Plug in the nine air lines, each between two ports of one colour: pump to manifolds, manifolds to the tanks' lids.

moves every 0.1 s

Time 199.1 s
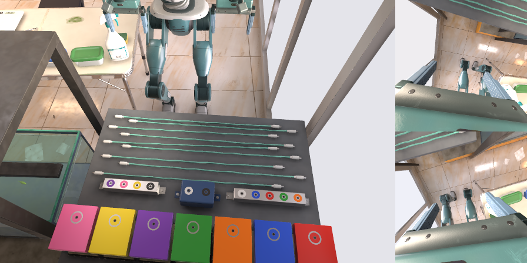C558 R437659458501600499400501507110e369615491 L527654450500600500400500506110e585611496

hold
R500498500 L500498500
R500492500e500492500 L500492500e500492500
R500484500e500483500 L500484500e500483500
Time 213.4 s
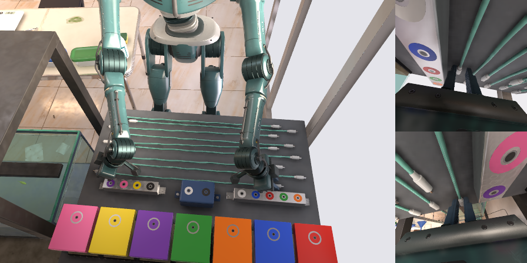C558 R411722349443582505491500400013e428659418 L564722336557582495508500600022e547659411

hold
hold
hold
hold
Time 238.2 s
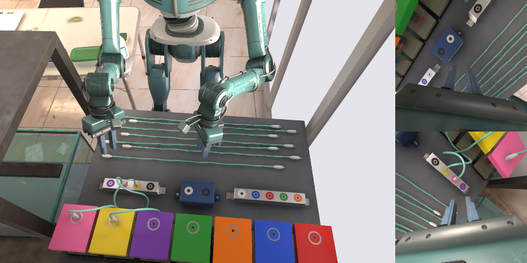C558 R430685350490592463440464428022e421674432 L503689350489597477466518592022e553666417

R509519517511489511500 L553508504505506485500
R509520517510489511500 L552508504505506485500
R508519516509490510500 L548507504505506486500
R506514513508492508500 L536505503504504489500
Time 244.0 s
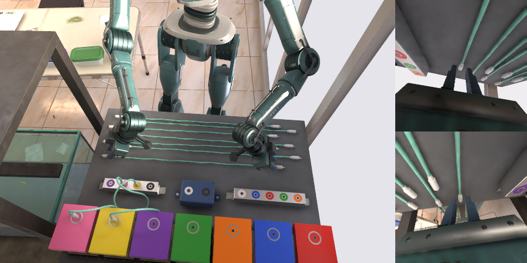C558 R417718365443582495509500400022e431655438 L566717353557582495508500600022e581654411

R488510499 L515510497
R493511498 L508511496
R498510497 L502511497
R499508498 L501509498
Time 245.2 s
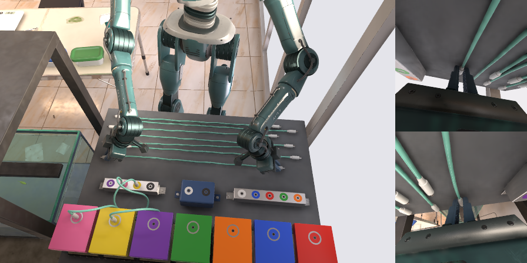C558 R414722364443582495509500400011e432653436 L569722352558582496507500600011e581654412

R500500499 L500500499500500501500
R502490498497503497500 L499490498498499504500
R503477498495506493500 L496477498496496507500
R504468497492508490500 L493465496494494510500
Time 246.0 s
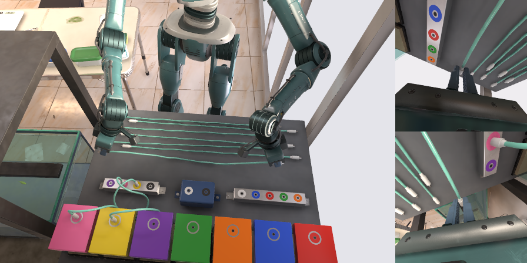C558 R418704360463592488486481403010e424656440 L562701347535593491489514598010e588649412

R505477491490511487500 L478472487493492514500
R505478490490511487500 L474475486492491514500
R505479489490511488500 L471477486492491514500
R504480488490511488500 L467480487493491514500
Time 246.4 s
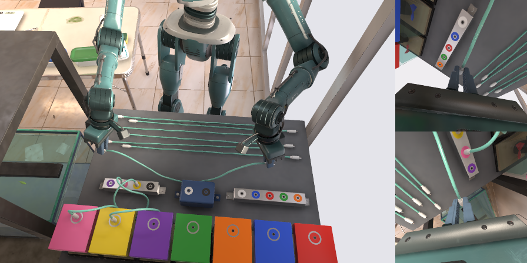C558 R420695355477595479466472410010e423656440 L551691341518597483473521594010e586649410

R504480487490511487500 L464483487493492514500
R503481486490511487500 L460485486492492514500
R503482485489511488500 L458487487492492514500
R503483484489511488500 L456488487492491514500
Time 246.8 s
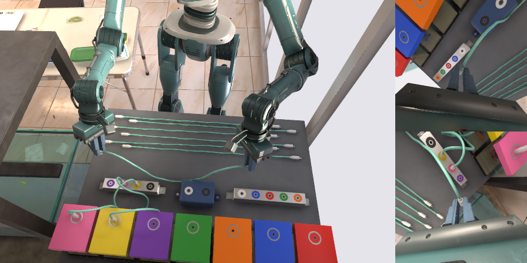C558 R421687349491594468447468422010e424655440 L534684335502596474458525587010e579651407

R502484484490511487500 L456488486492491514500
R502484483490511487500 L456488486493491515500
R501485483489511487500 L456488486493492515500
R501486483489511487500 L456487486492492514500
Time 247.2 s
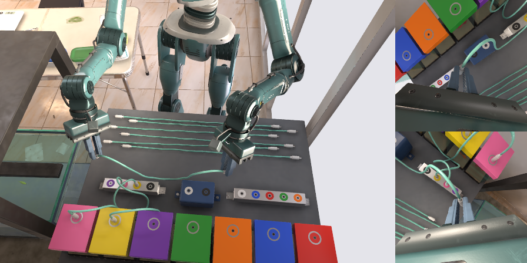C558 R422681342502589455429470437010e425654439 L515679329486592462442523578010e569654405

R501488484490511488500 L457487486492491514500
R501491485490511488500 L457488485492491514500
R501493486489511487500 L458489482492492514500
R501497488489511487500 L458490480492492514500
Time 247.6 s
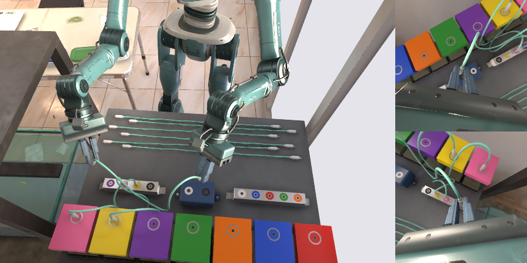C558 R423677336510580441415476454010e427655439 L497674322475583450428519567010e557656404

R501501490490511488500 L458492478492492515500
R502507492490511488500 L459494475492491514500
R502514494489511487500 L460495471492491514500
R502526499489511487500 L460497468492492514500
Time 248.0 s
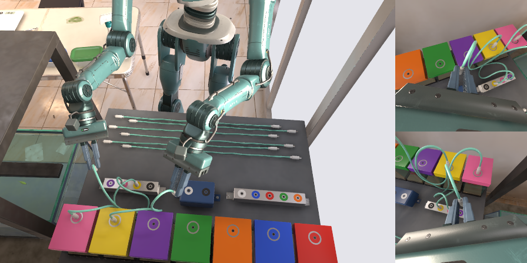C558 R424680333512570430406486469010e431660443 L482672312467572439419511557010e544656402

R502536503490510488500 L462500466492492514500
R503546506491510489500 L466509467493492513500
R502547505492508491500 L472517471494494510500
R501540504495505495500 L484521482496496506500
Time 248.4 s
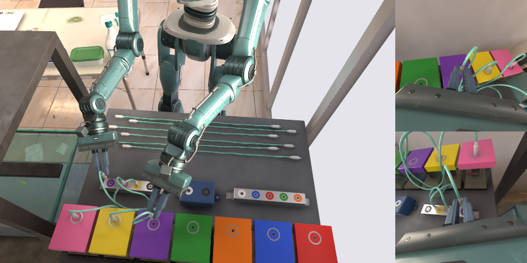C558 R425700335512558419401499484010e436667452 L467676297462558428412501547010e530650400

R500528502498502498500 L495519493
R500515500 L501514499
R501507500 L501508500
R500502500
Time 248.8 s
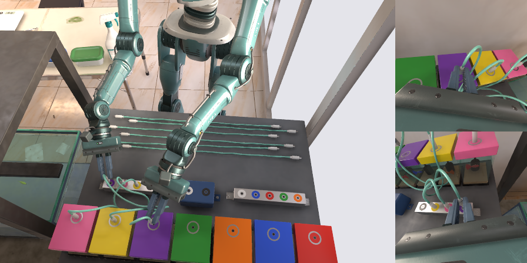C558 R425706335512557419401500485010e436668453 L467681297463557427411500546010e528649400

hold
hold
hold
L500500500
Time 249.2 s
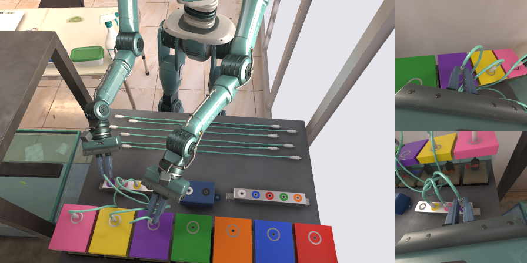C558 R425706336512557419401500485010e436668453 L467681297463557427411500546010e528649400

hold
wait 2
R501503499 L500503500501500501500
R501506499 L501507500
R501507499 L501508500
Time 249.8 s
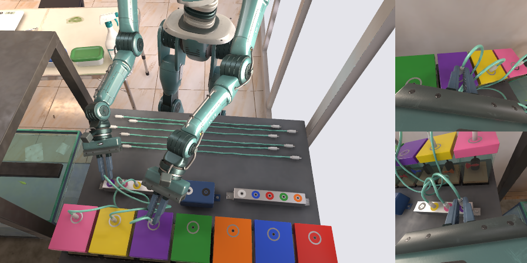C558 R425707335512557419401500485010e435668453 L467682297462558427411499546010e528649400

R500507500 L500508501
R500506500 L499507500
R500506500 L500507500
R500508501501500500500 L501507499
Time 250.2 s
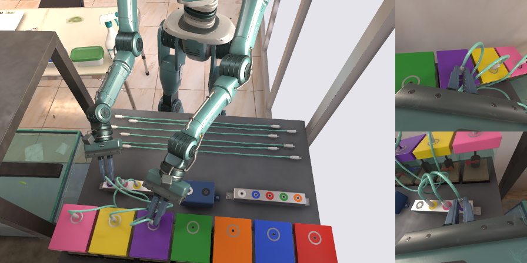C558 R425710335512557419401500485011e435668452 L467685297462557427411499546010e527649400

R500511502502500499500 L502512499501500499500
R500516502503500499500 L503517499503500498500
R500521503505499499500 L505524499504499498500
R501530505507499500500 L507533499506498497500
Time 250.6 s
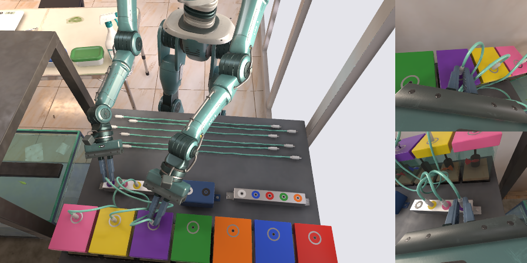C558 R425711335513557419401501485010e434667451 L467686297461557427411499546010e527648400

R501538507509499499500 L509542499508498495500
R501538507 L509543499
R501535507
hold
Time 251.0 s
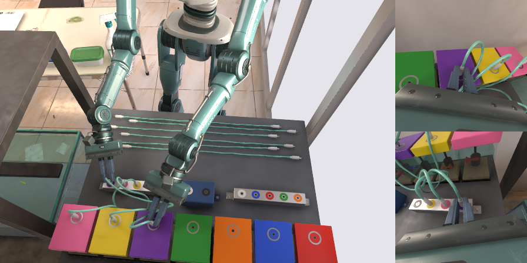C558 R425712335513556418401501485010e433666450 L467686296461556427411499546010e525646399

R501533507 L509540501
R501525505508500500500 L507531501507499495500
R501515503505500501500e507503502 L505520501505499497500
R501505501503500501500 L502510501502500498500
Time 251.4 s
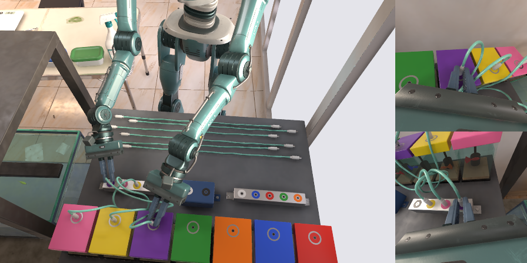C558 R425712335513556418401501485010e434667451 L467686296461556427411499546010e526649400

R500498499501500501500 L500501502501500499500
R500496499500500500500 L500500502
L500499502501500500500
hold
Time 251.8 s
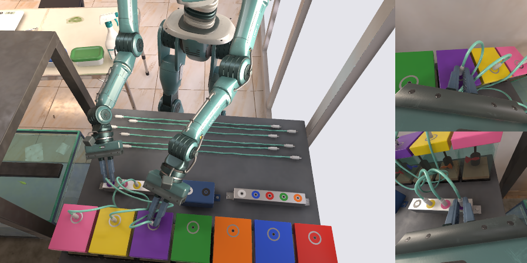C558 R425712335512557419401500485010e436668452 L466686296462556427411499546010e527650401

hold
L502508501502500498500
L505518501504499497500
L508529501507499496500
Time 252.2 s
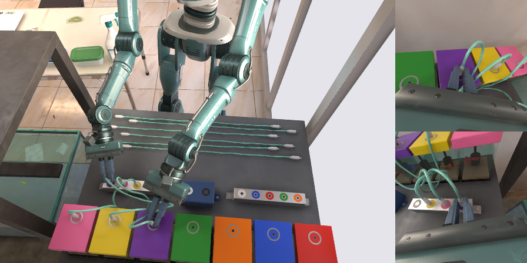C558 R425712335512557419401500485010e435667452 L466686296462557427411499546010e527649400

L511539502508499495500
L512541502508498495500
R500496498
L512541503
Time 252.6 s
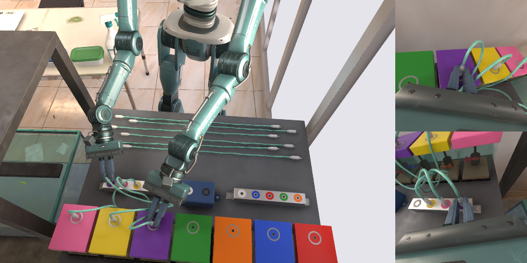C558 R425712336512557419401500485010e435667451 L466687296461557427411499546010e526648400

R500496498 L511539503
L508530502506499495500
L505519501504499497500
L502509501502500498500
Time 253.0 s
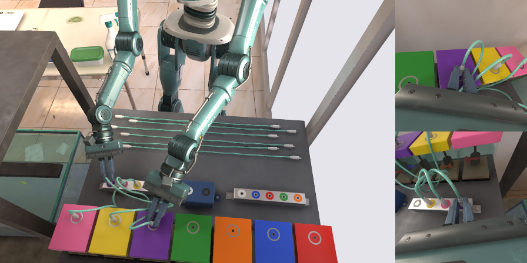C558 R425712336512558419401500485010e435667452 L466687296462556427411499546010e526649400

L500501500501500500500
L500499500500500500500
hold
hold
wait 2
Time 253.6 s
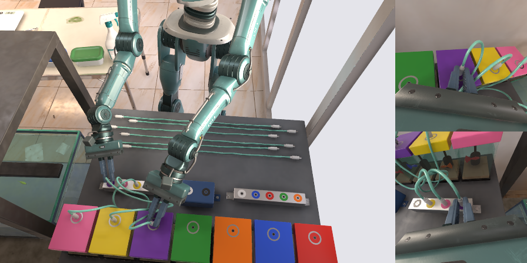C558 R425712336512558420401500485010e436667452 L466687296462556427411499546010e527649400

L500498500501500500510
L501497500501500499506
hold
hold
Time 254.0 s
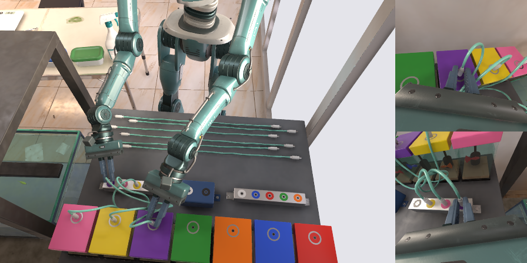C558 R425712336512558420401500485010e436667452 L466686296462557427411499546016e527649400

hold
hold
L500500500500500500484
hold
hold
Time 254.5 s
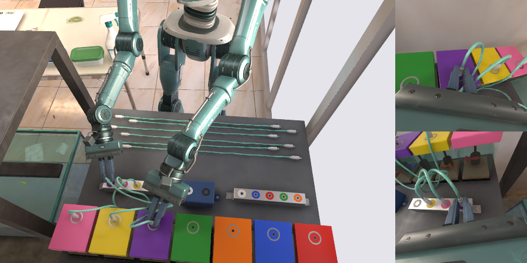C558 R425712336513558419401500485010e436667452 L466686296462558428411499546010e526649400

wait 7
L502508501501500500500
L504516502503499499500
L508527503505499497500
L511537504507499495500
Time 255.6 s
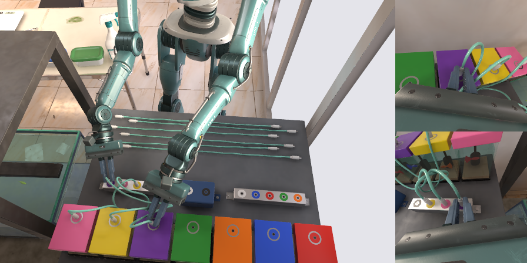C558 R425712336512558419401500485010e435667451 L466686296462557427411499546010e526648400

L512540504
L512540504508498494500
hold
hold
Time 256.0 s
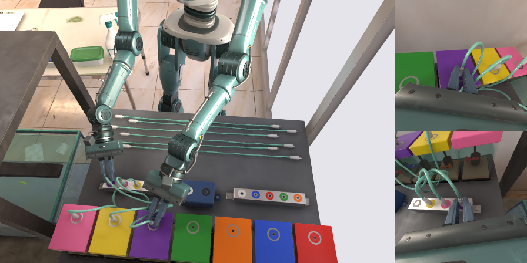C558 R425712336512557419401500485010e435667451 L466686296462557427411499546010e526648400

hold
L510539505
L509539505508499495500
hold
L510540506509499495500
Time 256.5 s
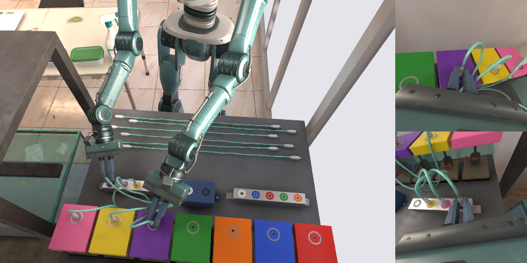C558 R425712336512557419401500485010e435667451 L466686296461556427411498546010e526648400

L510540506509499494500
hold
hold
L507529504506499496500
L504519503504499497500
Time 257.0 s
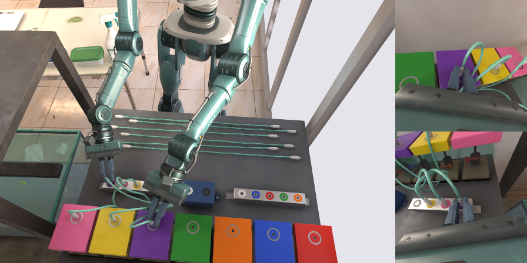C558 R425712336512558419401500485010e435667451 L466686296462556427411499546010e526648400

L502510502503500498500
L500503501501500499500
L500501501
L500501501501500500500
hold
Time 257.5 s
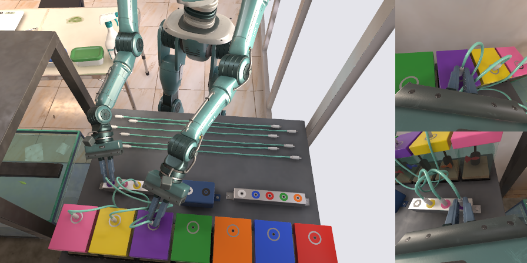C558 R425712336512558420401500485010e436668452 L466686296462557427411499546010e527649400

hold
hold
hold
R500500500500500500500
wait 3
R500500500500500500500
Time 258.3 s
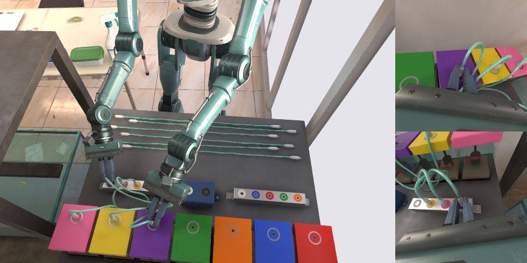C558 R425712336512559420401500485010e435667452 L466686296462557427411499546010e526649400

hold
hold
hold
R500500500499500500512 L501507502502500499500
L503514502503500498500
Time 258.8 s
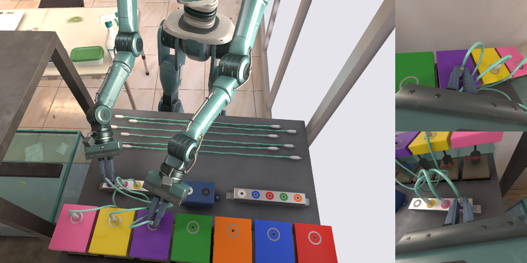C558 R425711335512559420401500485014e435667451 L466686296462557427411499546010e526649400

L504526504506499497500
L506537505508499495500
L508543505510499494500
L509547505511499494500
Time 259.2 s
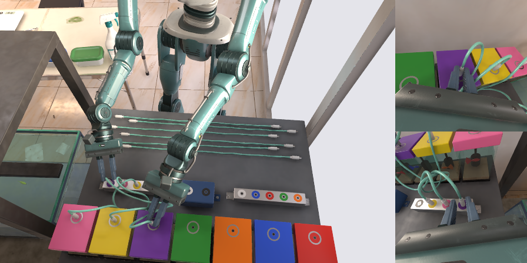C558 R425711336512558419401500485022e435667451 L466686296462557427411499546010e525646399

L508547506510499495500
L507545507508499496500
L507543508
L507544508510499495500
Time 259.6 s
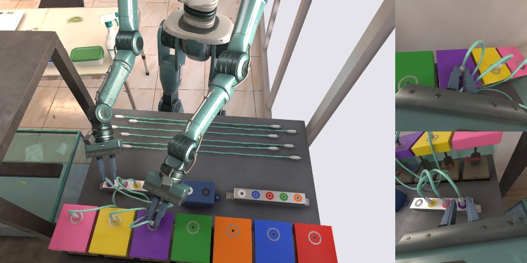C558 R425711336512558420401500485022e435667451 L466687296462556426411499545010e525647400

L508544508512499494500
L508541507512500493500
L506530505509500495500
L504517504505500498500
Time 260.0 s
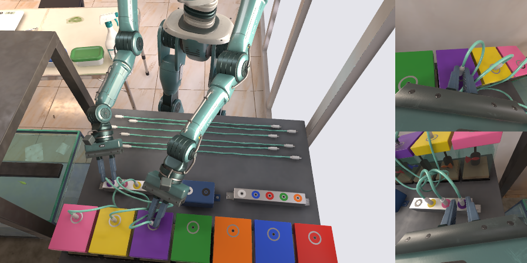C558 R425711336512558420401500485022e435667452 L466687296462557427411500546010e525647399

L502506502502500500500
L500497501500500500500
L500495501500500500500
hold
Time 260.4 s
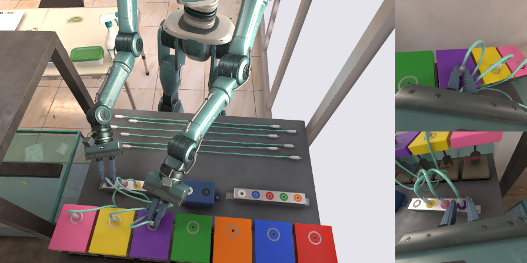C558 R425712335513559420401500485022e435667452 L466687296462557427411499546010e526649400

hold
hold
hold
L499492500
L498490500499501501500
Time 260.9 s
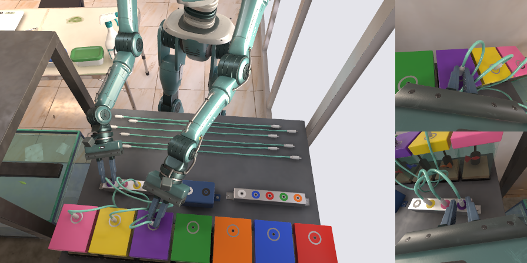C558 R425712335513559420401500485022e435667452 L466687296462557427411499546010e526649400

L498486499
L497483499498501501500
L497481499
L498479500
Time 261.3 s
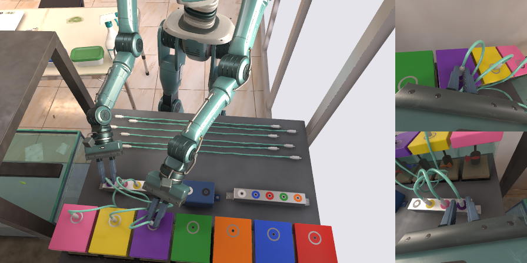C558 R425712335513559420401500485022e435667452 L466687296462558428411499546010e526649400

L498478500498500501500
L499477500
L499481500
hold
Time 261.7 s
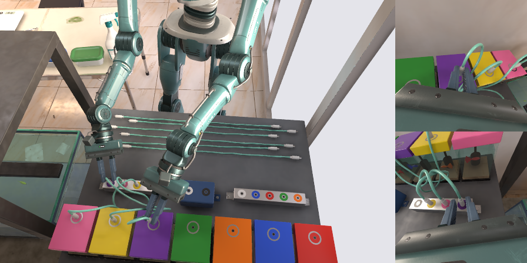C558 R425711336513558420401500485022e435667452 L466681296461556427411499546010e527649400

hold
hold
hold
hold
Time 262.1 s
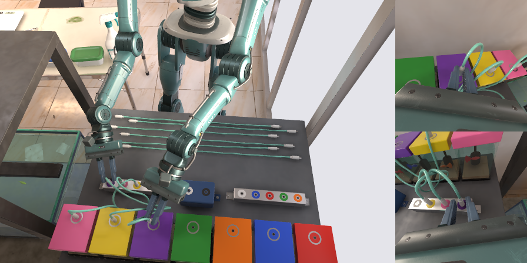C558 R425712336513559420401500485022e435667452 L466681296461556427411499546010e527649400

L501502500497500502500
L502504501493500504500
L503507501492500504500
L501507501493500504500
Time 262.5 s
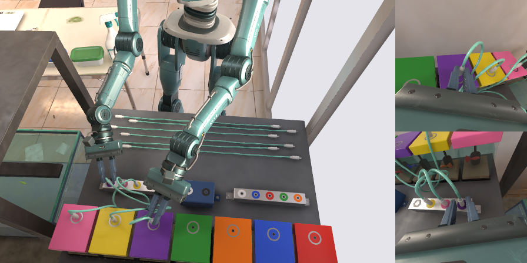C558 R425712336513559420401500485022e435667452 L466682296460551424411499546010e529652402

L500507501
L500507501498500501500
L500506500
L500507500
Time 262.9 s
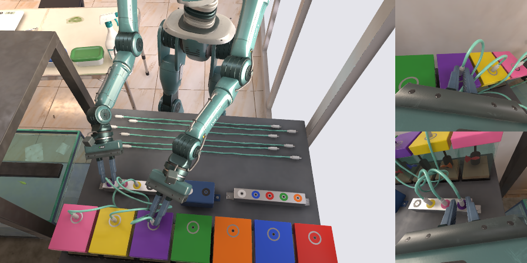C558 R425712336513559420401500485022e435667452 L467685296458545421411499546010e529654404

L500507500501500499500
L501509499
L501509500
L501509500
